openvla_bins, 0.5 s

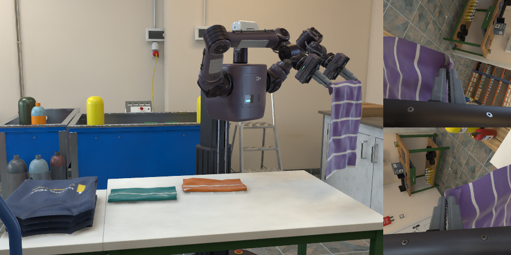R 512 -167 1532, 57 65 -50, -39 75 53, 3. L 672 -199 1683, 57 65 -50, 39 -75 -53, 3. Base. Camera 1349, 0 -99 -16

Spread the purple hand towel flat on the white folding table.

128 129 126 128 128 128 13 128 129 126 129 128 128 8 122 133 124
